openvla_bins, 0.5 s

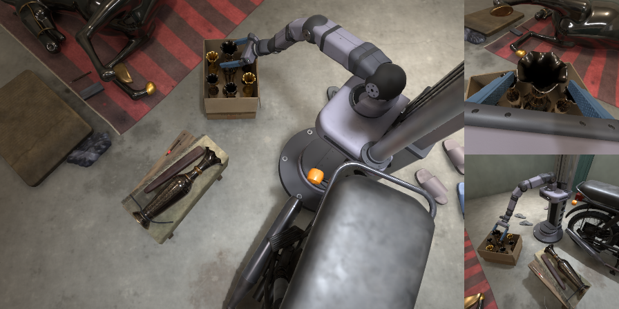R -22 -498 1428, -78 -7 62, 34 -88 32, 128. Camera 1517, 0 -33 -95

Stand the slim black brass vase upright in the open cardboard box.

166 129 94 130 128 128 254
